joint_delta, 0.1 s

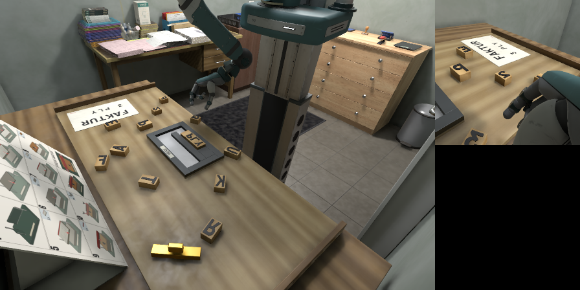R joints 36 86 141 -96 49, 302 -133 71, 55 17 -82, 29 -96 0, 31, tips 15 15 125, 15 79 126, 6 44 74. Torso joints 892. Camera 894 470 534, -60 -51 -62, -67 74 4

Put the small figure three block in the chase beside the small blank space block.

R475506477513505493t500504500i500494500m500500500
